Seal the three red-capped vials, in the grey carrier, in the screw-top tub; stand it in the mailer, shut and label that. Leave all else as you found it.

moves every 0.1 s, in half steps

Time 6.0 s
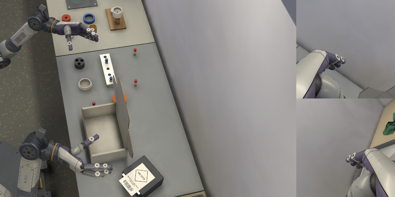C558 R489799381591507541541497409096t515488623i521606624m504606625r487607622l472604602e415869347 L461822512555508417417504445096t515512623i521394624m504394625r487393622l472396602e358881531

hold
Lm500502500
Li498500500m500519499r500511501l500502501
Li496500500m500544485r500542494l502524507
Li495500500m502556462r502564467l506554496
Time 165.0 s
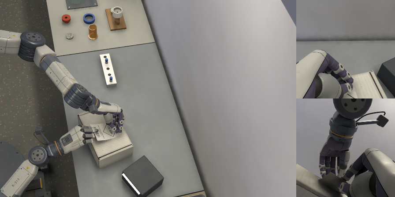C558 R478845422577550539544413523000t516540624i517551626m506544566r490541559l478541554e382857331 L500848427530582451415500448000t515458624i521449626m504450625r488450621l472447609e411820501

Rt500499500i500501500
Rt500496500i499503500 L498508499
R500498500t500494500i499505500 L494508498
Rt500492500i499509500m500499503r500500502l500500502 L489508496
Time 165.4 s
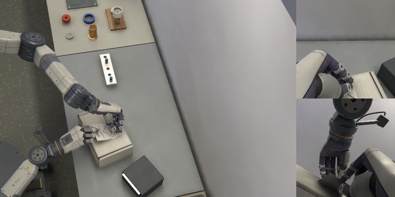C558 R478845422577550539544413523000t515536624i516554625m506544567r490541559l478541554e383857331 L500848426530582451415500448000t515458624i521449626m504450625r488450621l472447609e411820501

Rt500492500i499507500m500500502 L484508492
Rt500493500m500500502l501498503 L482508491
Ri500501500m500500502r500500502l501498503 L483510489
Rm500500502r500500502 L484510492
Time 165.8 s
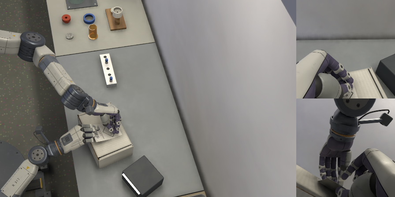C558 R478845422577550539544413523009t515528624i516560625m506544569r490541561l479540556e383857331 L498848425530582451415500448000t515458624i521449626m504450625r488449621l472447609e410821501

Rt499500500m500500502r500500502l500500502 L488508493t501497499
Rm500500502r500500502l500500502
Rt499501501m500500502r500500502
Rt499502501m500500502
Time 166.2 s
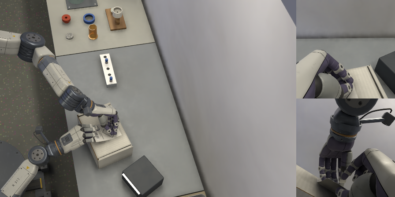C558 R478845422577550539544413523009t515528624i516560625m506544572r490541564l479539559e383857331 L496848424530582451415500448000t515459624i521449626m504450625r488449621l472447609e410821501

Rm500500502r500499501
Rt499502500r500499501
Rt499502500
R503500499500494500500
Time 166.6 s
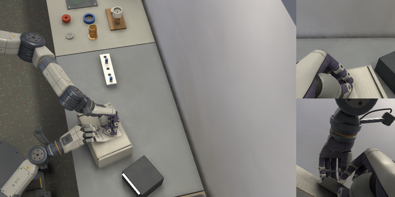C558 R478845422577550539544413523007t515530625i516560625m506544574r490540566l479539560e383857331 L496848424530582451415500448000t515459624i521449626m504450625r488449621l472447609e410821501

R504500500500486500500t499501499
R509500499500476500500
R511500500500468500500
R511500500500464500500
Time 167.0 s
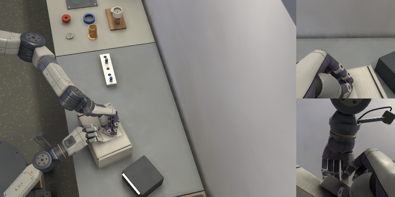C558 R479845422571550550540413529006t515531624i516560625m506544574r490540566l479539560e385852326 L496848424530582451415500448000t515459624i521449626m504450625r488449621l472447609e410821501

R511500500500464500500
R511500500500466500500
R509500499502470501500
R499500497500482500500
